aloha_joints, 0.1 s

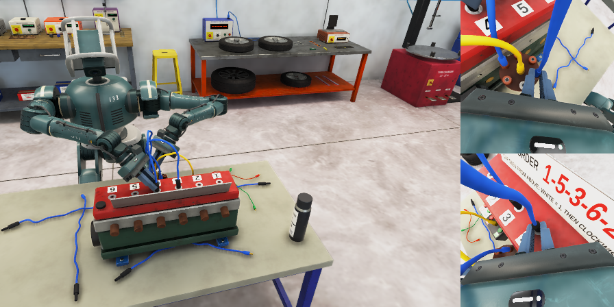R joints 106 -3 -105 58 115 -41 -2, 589 181 251, 35 61 -71, 86 -51 -2, 13. L joints 82 75 -76 126 97 -52 -3, 433 184 214, 40 -59 -70, -80 -60 4, 11. Torso joints 232. Base. Camera 1485 161 954, -80 26 -54, 28 96 5
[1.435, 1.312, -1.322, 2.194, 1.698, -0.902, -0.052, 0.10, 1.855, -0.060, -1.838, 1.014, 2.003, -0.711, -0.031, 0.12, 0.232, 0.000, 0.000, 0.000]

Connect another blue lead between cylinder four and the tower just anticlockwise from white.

[1.420, 1.294, -1.339, 2.168, 1.700, -0.919, -0.059, 0.00, 1.814, -0.097, -1.850, 0.961, 2.011, -0.740, -0.056, 0.00, 0.230, 0.000, 0.000, 0.000]
